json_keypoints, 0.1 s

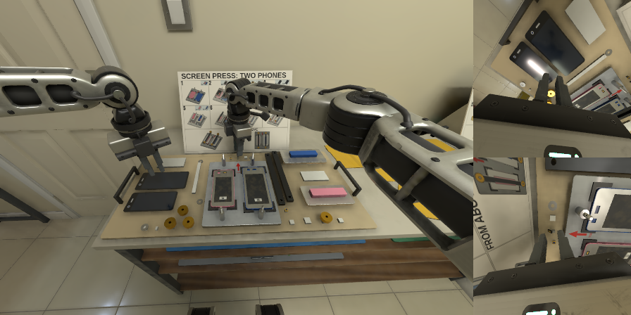R 571 -22 870, 0 0 -100, -96 -28 0, 22. L 425 204 929, 0 0 -100, 53 -85 0, 14. Base. Camera 124 -3 1230, 75 -2 -66, -3 -100 0
{"right": {"points": [571.4, -22.1, 989.6, 591.6, -15.8, 869.6, 550.9, -27.8, 869.6]}, "left": {"points": [424.8, 204.2, 1048.7, 434.5, 189.4, 928.8, 416.3, 218.3, 928.7]}, "base": [0.0, 0.0, 0.000]}

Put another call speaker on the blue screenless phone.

{"right": {"points": [573.5, -22.1, 989.6, 591.1, -10.4, 869.6, 555.5, -33.4, 869.6]}, "left": {"points": [424.8, 204.2, 1048.7, 434.6, 189.4, 928.8, 416.3, 218.4, 928.6]}, "base": [-0.1, 0.0, 0.000]}
